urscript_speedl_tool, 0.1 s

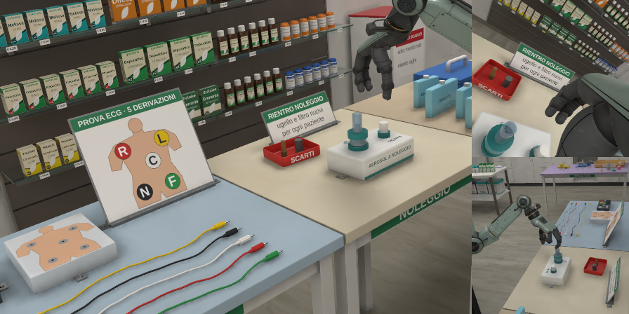R 301 383 1318, 0 100 0, -33 -1 94, 75, tips 19 9 148, 31 103 150, 8 103 150, -14 49 79. Base. Camera 1452, -5 37 93, 99 12 0

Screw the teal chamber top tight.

halt
